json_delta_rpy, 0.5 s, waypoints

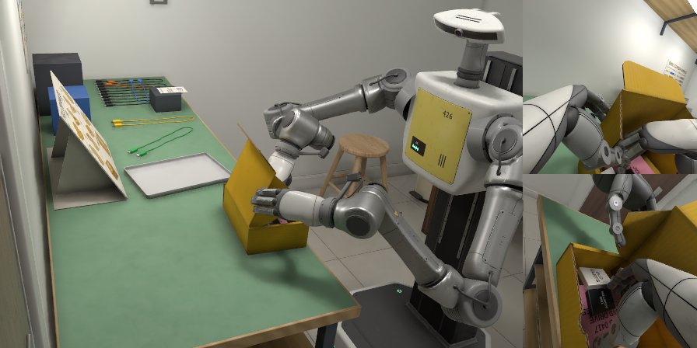R 613 -3 854, 10 -11 -99, 74 67 0, 80, tips 11 3 134, 25 100 136, 7 99 135, -12 100 131. L 651 88 935, 8 -86 -50, -95 9 -31, 52, tips 14 -22 133, 26 -90 135, 7 -91 135, -10 -86 131. Base. Camera 1099 1002 1510, -37 -82 -44, -92 38 7

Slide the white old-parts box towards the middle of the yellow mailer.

{"right": {"position": {"x": 3.5, "y": 13.3, "z": -3.8}, "rotation": {"roll": 5.8, "pitch": 4.7, "yaw": -20.2}, "thumb": {"thumb_x": 0.0, "thumb_y": -0.8, "thumb_z": 0.0}, "index": {"index_x": 0.0, "index_y": -0.2, "index_z": 0.0}, "middle": {"middle_x": 0.0, "middle_y": 0.3, "middle_z": 0.1}, "ring": {"ring_x": 0.0, "ring_y": -0.2, "ring_z": 0.0}}, "left": {"position": {"x": -0.3, "y": -0.2, "z": -1.1}, "rotation": {"roll": 0.0, "pitch": 0.1, "yaw": -0.2}, "grip": 0.35, "thumb": {"thumb_x": -5.9, "thumb_y": -13.2, "thumb_z": -2.1}, "index": {"index_x": -1.7, "index_y": 14.2, "index_z": -1.8}, "middle": {"middle_x": -1.0, "middle_y": 7.8, "middle_z": -1.8}, "ring": {"ring_x": -0.1, "ring_y": 1.9, "ring_z": -0.1}}}
